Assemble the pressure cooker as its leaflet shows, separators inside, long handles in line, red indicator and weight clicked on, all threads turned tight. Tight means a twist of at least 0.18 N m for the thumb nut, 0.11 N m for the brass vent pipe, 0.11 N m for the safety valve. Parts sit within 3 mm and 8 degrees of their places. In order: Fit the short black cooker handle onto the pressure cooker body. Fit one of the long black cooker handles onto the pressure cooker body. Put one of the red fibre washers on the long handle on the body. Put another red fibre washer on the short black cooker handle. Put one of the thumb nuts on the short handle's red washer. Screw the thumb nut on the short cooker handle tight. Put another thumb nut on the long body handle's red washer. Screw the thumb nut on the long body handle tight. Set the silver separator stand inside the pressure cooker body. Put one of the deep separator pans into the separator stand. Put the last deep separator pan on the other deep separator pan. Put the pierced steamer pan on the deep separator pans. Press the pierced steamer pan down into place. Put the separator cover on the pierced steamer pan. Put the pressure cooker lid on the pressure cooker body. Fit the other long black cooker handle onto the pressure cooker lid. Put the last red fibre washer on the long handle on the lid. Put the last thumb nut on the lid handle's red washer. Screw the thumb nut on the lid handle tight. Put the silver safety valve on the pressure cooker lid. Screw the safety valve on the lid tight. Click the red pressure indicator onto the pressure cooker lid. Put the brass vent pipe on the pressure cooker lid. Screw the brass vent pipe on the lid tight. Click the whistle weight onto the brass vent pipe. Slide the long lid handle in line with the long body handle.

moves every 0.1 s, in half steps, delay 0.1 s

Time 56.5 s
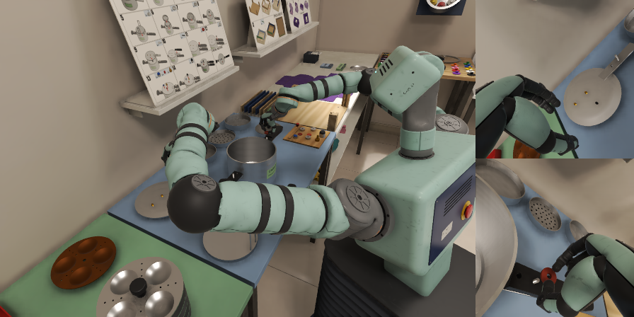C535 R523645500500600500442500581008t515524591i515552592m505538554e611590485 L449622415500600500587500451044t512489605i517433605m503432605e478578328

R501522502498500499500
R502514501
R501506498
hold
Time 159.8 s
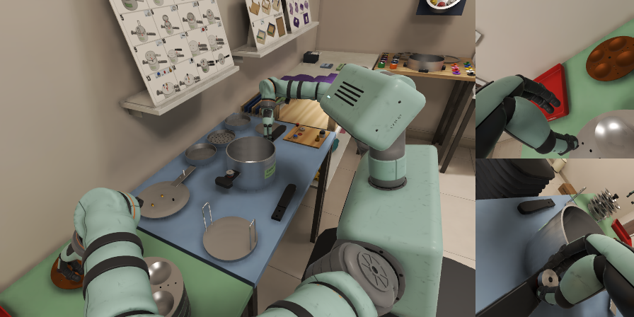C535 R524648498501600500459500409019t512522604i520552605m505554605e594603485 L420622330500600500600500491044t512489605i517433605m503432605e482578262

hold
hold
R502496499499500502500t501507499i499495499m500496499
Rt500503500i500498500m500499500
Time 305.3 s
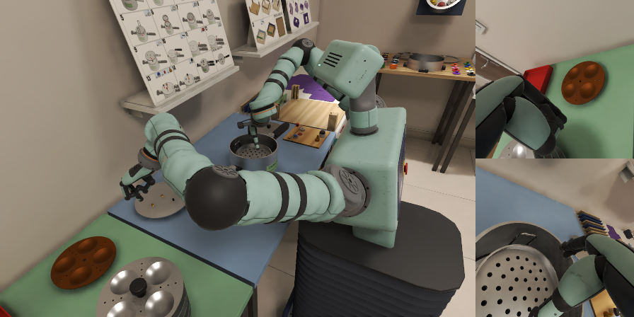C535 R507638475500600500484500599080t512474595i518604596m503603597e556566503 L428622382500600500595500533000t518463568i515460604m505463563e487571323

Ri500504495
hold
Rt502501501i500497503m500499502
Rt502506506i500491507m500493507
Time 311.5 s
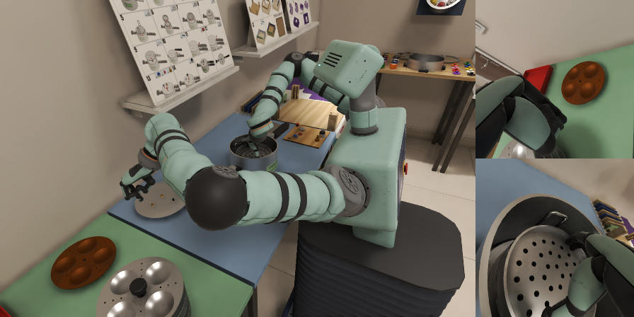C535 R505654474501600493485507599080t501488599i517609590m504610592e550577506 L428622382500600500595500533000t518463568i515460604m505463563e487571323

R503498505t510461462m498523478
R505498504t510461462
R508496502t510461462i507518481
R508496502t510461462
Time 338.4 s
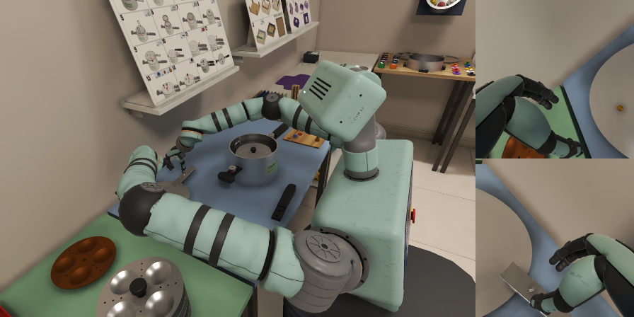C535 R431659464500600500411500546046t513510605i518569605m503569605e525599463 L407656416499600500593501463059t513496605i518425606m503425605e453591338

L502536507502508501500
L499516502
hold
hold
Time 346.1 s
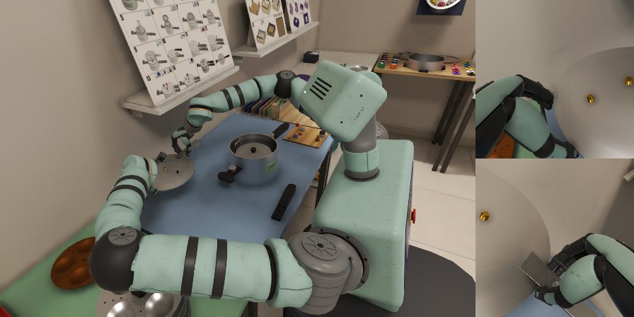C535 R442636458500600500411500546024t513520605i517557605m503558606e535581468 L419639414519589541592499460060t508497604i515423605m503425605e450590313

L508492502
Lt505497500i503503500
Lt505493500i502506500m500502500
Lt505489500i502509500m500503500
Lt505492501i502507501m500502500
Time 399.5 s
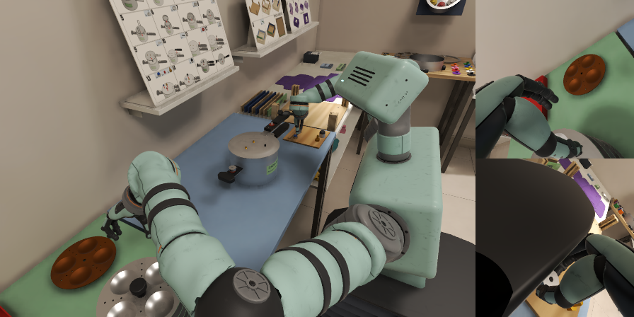C535 R562660530500600500540500592019t513522604i520553605m506555605e621586500 L432621353500600500599500490059t512496604i518425605m503424605e493577285

R497464495500486500500
R494438492500476500500
R491414489500466500500
R485404486500462500500
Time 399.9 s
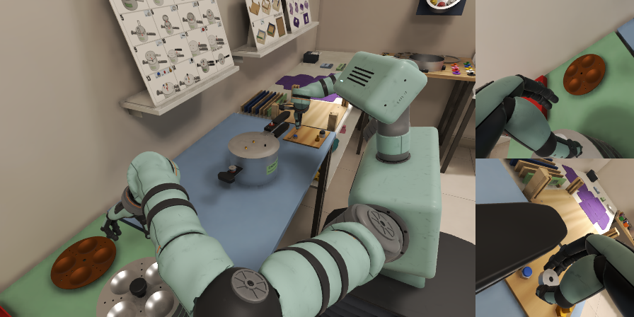C535 R560648529500600500523500597019t513522604i520553605m506555605e628585498 L432622353500600500599500490059t512496604i518425605m503424605e493577285

R480402482500460500500
R475404479500458500500
R470404475500458500500
R464406471500460500500
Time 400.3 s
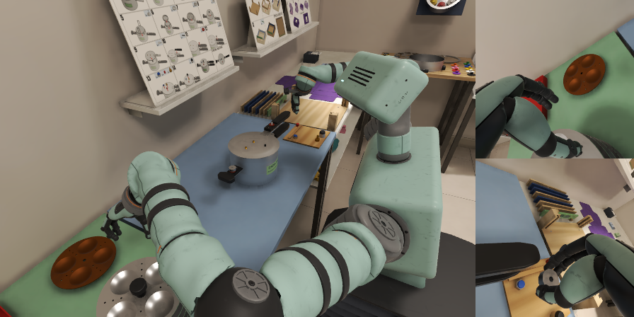C535 R555627525500600500491500600019t513522604i520553605m506555605e632584496 L432622353500600500599500490059t512496604i518425605m503424605e493577285

R461410468500460500500
R454416463500458500500
R447424458499458502500
R439442452499458502500e461468500
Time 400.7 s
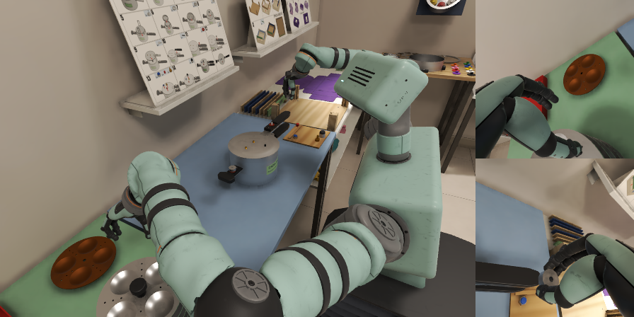C535 R544608517500600500461500592019t513522604i520553605m506555605e627580496 L432622353500600500599500490059t512496604i518425605m503424605e493577285

R434466446500460500500t502510497m499495498e455466498
R437510449500460500500
R447552458499460502500
R466574474499462502500
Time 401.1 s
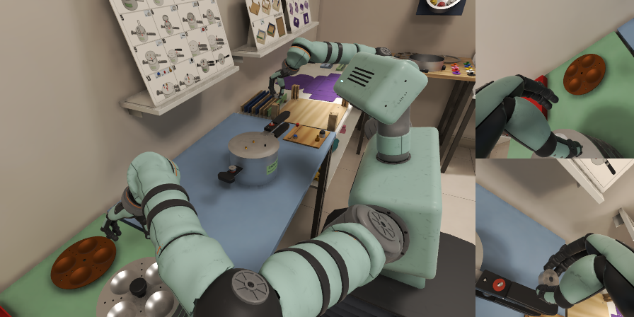C535 R530610506501600501434500575019t514522604i520553605m505555604e620576496 L432622353500600500599500490059t512496604i518425605m503424605e493578285

R481578485499466502500
R494560492498474501500
R499536496498484501500
R502516499t500510498m500496499
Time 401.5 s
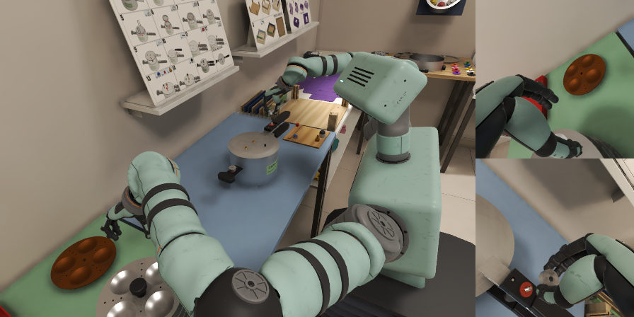C535 R527623504500600500420500560019t514522604i520553605m505555604e620579498 L432621353500600500599500490059t512496604i518425605m503424605e493578285

hold
R502498499
hold
R502500499
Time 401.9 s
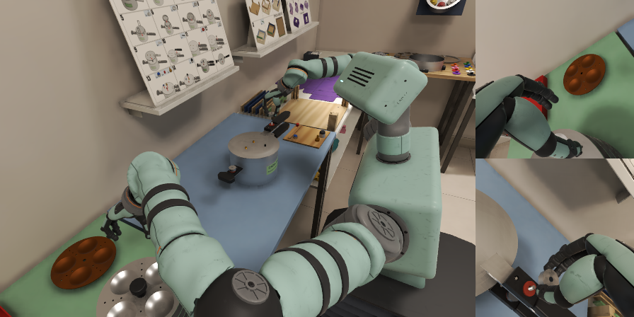C535 R527624504500600500420500560019t514522604i520553605m505555605e621580498 L432622353500600500599500490059t512496604i518425605m503424605e493578285

R502508499
R502518499
R504524499t499510497i500494498
R504522501
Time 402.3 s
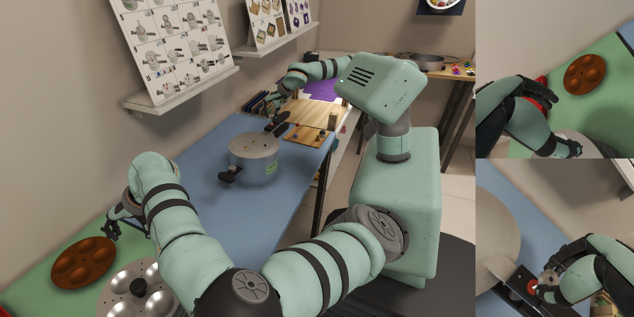C535 R527628504500600500420500560019t514522604i520553605m505555605e621581498 L432622353500600500599500490059t512496604i518425605m503424605e493578285

R502514501
R500506500
R501500498
R501498496
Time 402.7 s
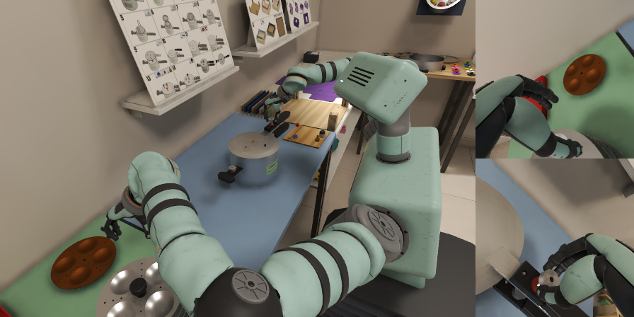C535 R527631504500600500420500560018t512522604i521552605m505555605e620581498 L432622353500600500599500490059t512496604i518425605m503424605e493578285

R503498497
hold
R504498499
R504498499
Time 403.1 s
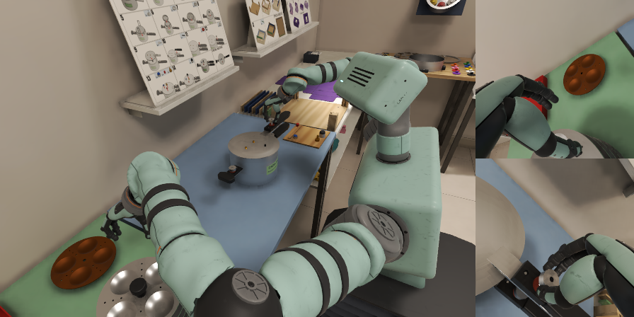C535 R527631504500600500420500560018t512522604i521552605m505555605e621581498 L432622353500600500599500490059t512496604i518425605m503424605e493578285

R504498501
R502500501
hold
hold
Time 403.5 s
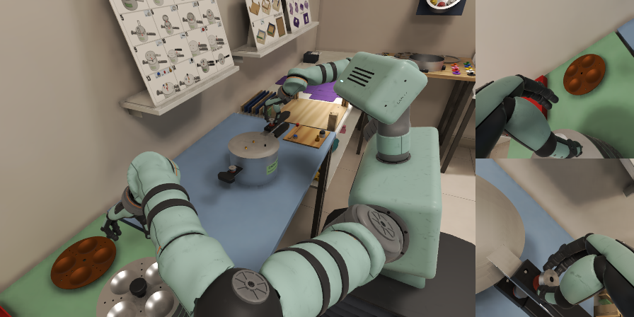C535 R527631504500600500420500560018t512522604i521552605m505555605e621581498 L432622353500600500599500490059t512496604i518425605m503424605e493578285

R501498498
R501500498
R502502499
R502502499t502510498m500495498
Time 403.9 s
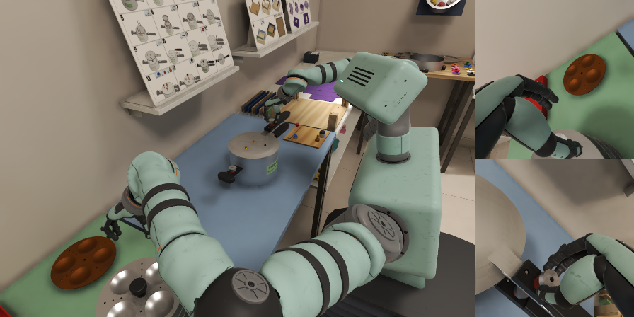C535 R527632504500600500420500560018t512522604i521552605m505555605e620581499 L432622353500600500599500490059t512496604i518425605m503424605e493578285

hold
hold
hold
R502500499
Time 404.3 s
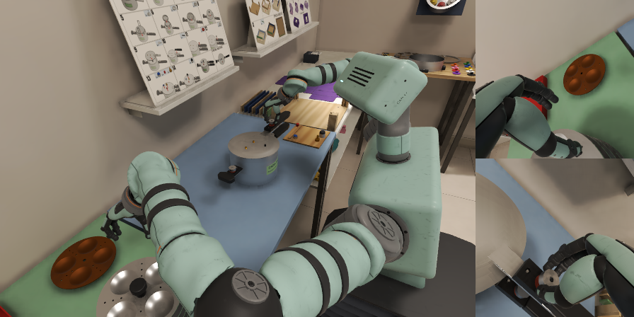C535 R527632504500600500420500560018t513522604i521552605m505555605e620582499 L432622353500600500599500490059t512496604i518425605m503424605e493578285

R502500499500508500500
R500500500500546500500
R500498500500586500500e434474500
R498498499500604500500
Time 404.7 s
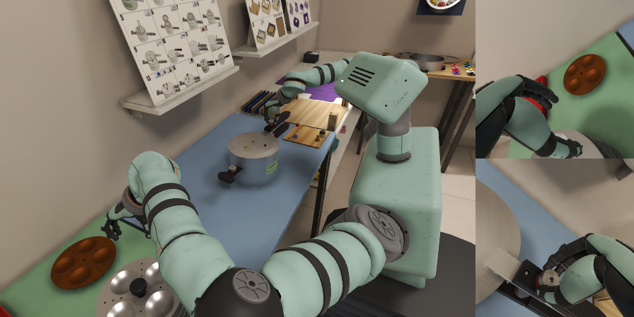C535 R527633504500600499445501583018t513522604i521551605m505555605e614579499 L432621353500600500599500490059t512496604i518425605m503424605e493577285

R498498501502608499500
R499498502502608499500
R499498502501608498500
R502498501501608498500
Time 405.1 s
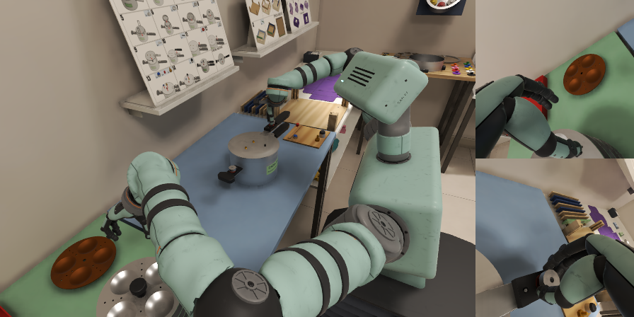C535 R527633505500600499523501597018t512522604i521551604m505555605e594574496 L432622353500600500599500490059t512496604i518425605m503424605e493577285

R502498501502610499500
R502496501502610499500
R504498501500608500500
R504498501500606500500
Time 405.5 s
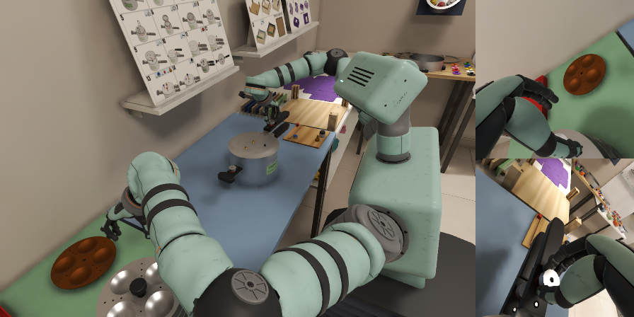C535 R527633506499600500588501548018t512522604i521551605m505555605e579574492 L432622353500600500599500490059t512496604i518425605m503424605e493577285

R504498499500606500500
R504498499500608500500e467518493
R504498499500606500500
R504496499500606500500e497524510
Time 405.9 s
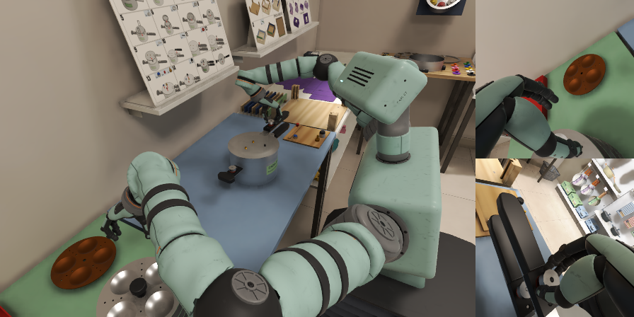C535 R528633505500600500591500459018t513522604i521551605m505555605e573578491 L432622353500600500599500490059t512496604i518425605m503424605e493578285

R506498500498606499500
R507498498500606500500
R509498498500606500500
R509498498499606502500
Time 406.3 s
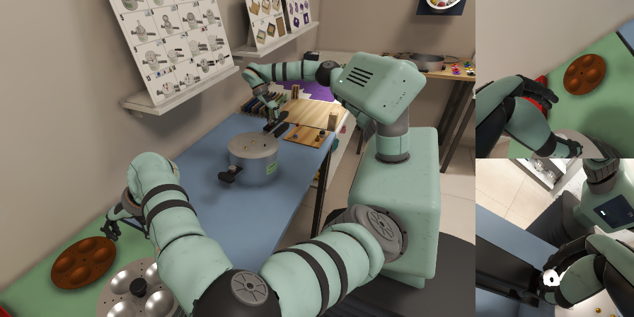C535 R528633505500600501541500409018t512522604i521551605m505555605e583587498 L432622353500600500599500490059t512496604i518425605m503424605e493578284

R507498498499606502500
R505496497499608502500t504511498
R505496497499602502500
R504496499498564501500
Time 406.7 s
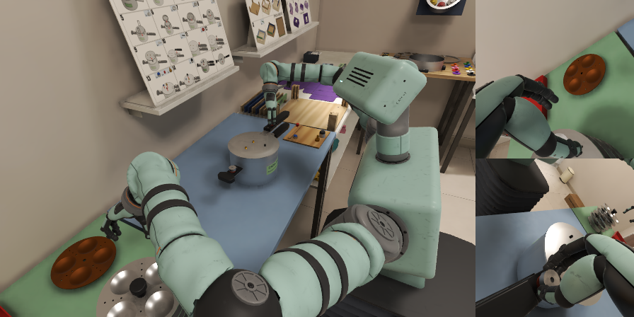C535 R528633505501600501463501407018t513523604i521551605m505555605e602593503 L432622353500600500599500490059t512496604i518425605m503424605e493578285

hold
hold
hold
R502496499501500502500t501507498i498495499m500495498
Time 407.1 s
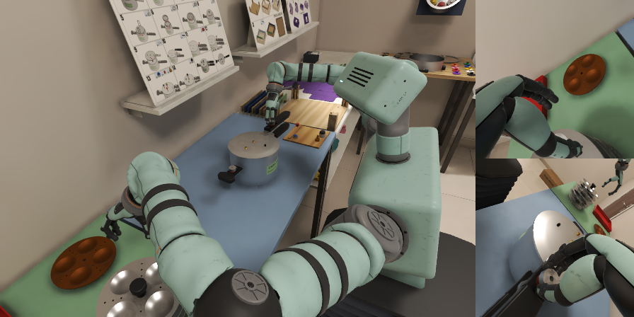C535 R528633505500600499455500411018t514523604i521553605m505556605e605593504 L432622353500600500599500490059t512496604i518425605m503424605e493578285

Rt500502500i499498500m500498500
Rt500499500i500501500m500501500
Rt500499500m500502500
Rt500498500i500502500m500502500
Rt500498500i500502500m500502500
Rt500498500m500502500
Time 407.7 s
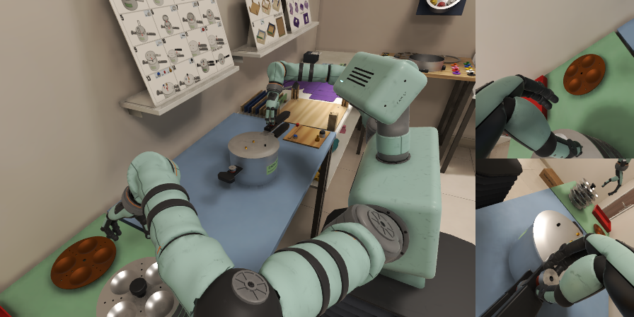C535 R528633505500600500454500411024t513521605i521555605m505559605e605593504 L432622353500600500599500490059t512496604i518425605m503424605e493578285

Rm500501500
Ri500503500
hold
R502496499500492500500t500498500i499504500m501501500
R502490499500454500500t499495500i499506500m501505500
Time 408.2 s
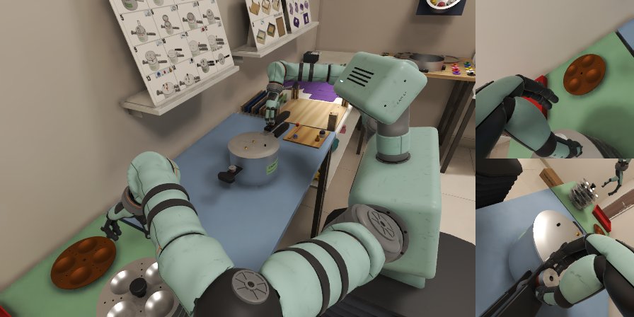C535 R529633505500600500457500410027t513520605i521559605m505560605e605593504 L432622353500600500599500490059t512496604i518425605m503424605e493578285

R500484500502412501500
R498482499502396501500
R497480497500392500500t500498500
R497484495500392500500i500501500
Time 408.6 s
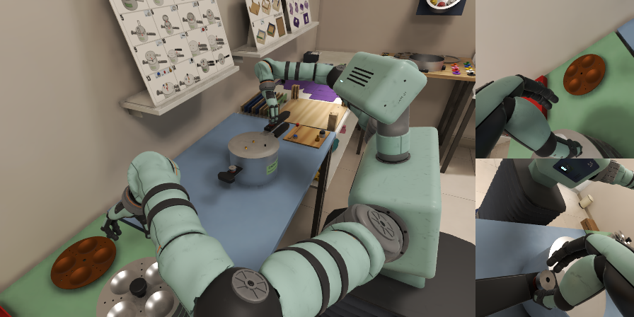C535 R528630505499600499528500404036t513515605i520564605m506564605e586588500 L432622353500600500599500490059t512496604i518425605m503424605e493578285

R499490496502394501500e416438450
R501494498504394501500e432432444
R502494499504392501500
R504496499502390499500
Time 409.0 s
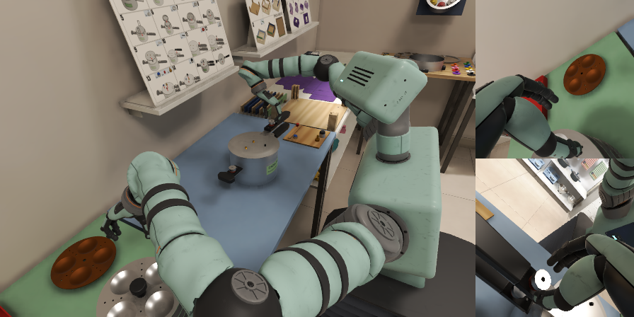C535 R528629505499600500589501455037t513515605i520564605m506564605e574575490 L432622353500600500599500490059t512496604i518425605m503424605e493577285

R504498501502390499500
R504498501502392499500
R504496501502394501500e531480502
R504496501500394500500
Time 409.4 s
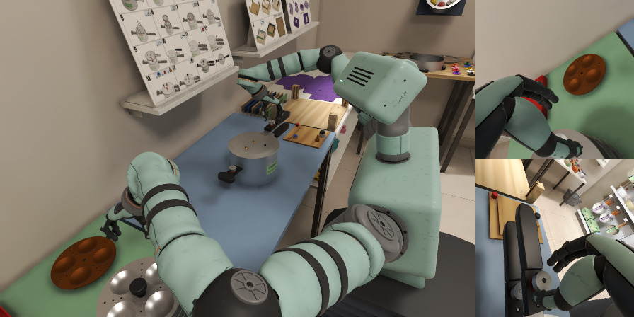C535 R528629505500600500589500545037t513515605i520564605m506564605e577568487 L432622353500600500599500490059t512496604i518425605m503424605e493577285

R502496501500394500500
R502496501501394502500
R502498499499394502500
R502498499500394500500
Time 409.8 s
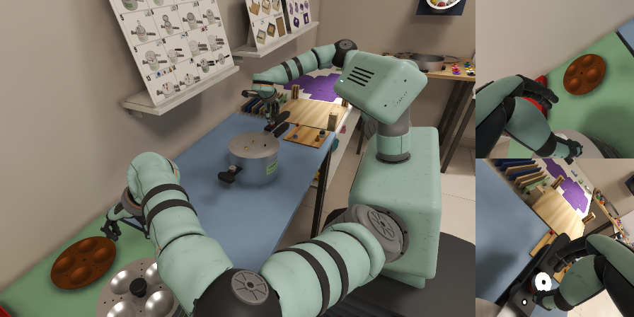C535 R527629505500600500536500593037t513515605i520564605m506564605e591566491 L432622353500600500599500490059t512496604i518425605m503424605e493577285

R502498501500394500500
R502504501499396502500
R504512501498396501500
R504514501498394501500
